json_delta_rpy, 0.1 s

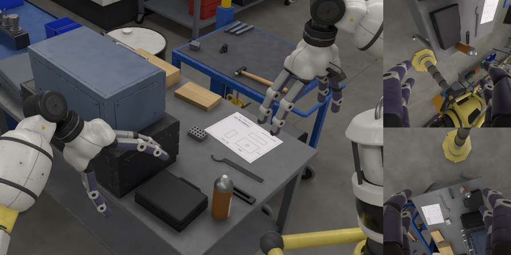R 571 0 485, 0 0 -100, -37 93 0, 202, tips 29 -117 235, 29 116 235, -29 116 235, -29 -116 235. L 531 506 304, -4 -62 -79, 35 -74 57, 202, tips 29 117 235, 29 -117 234, -29 -117 234, -29 117 234. Camera -424 526 1269, 76 -15 -63, -16 -99 5

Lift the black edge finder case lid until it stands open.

{"left": {"position": {"x": 2.7, "y": -1.8, "z": 1.6}, "rotation": {"roll": 0.1, "pitch": -0.3, "yaw": 0.0}}}
